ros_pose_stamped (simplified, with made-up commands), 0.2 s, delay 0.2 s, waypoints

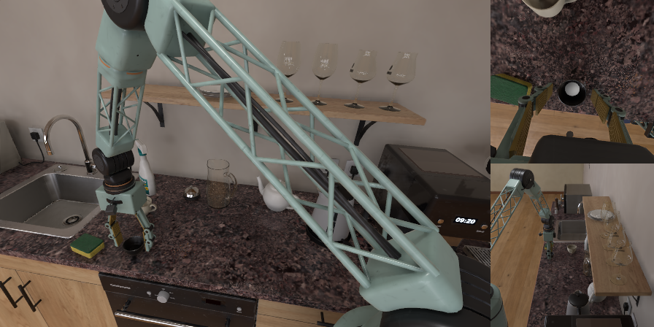R 735 -364 45, 0 0 -100, -100 0 0, 105. Base. Camera 272 209 714, 11 -88 -46, -99 -15 5
pose: {position: {x: 0.7353, y: -0.3644, z: 0.0451}, orientation: {x: 0.707, y: -0.707, z: -0.001, w: 0.001}}
gripper: {position: 0.1052}
base: {forward: 0.0000, left: 0.0000, turn_left: 0.000}

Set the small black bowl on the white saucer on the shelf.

pose: {position: {x: 0.7360, y: -0.3645, z: 0.0457}, orientation: {x: 0.707, y: -0.707, z: -0.002, w: 0.000}}
gripper: {position: 0.0652}
base: {forward: -0.0005, left: 0.0000, turn_left: 0.000}
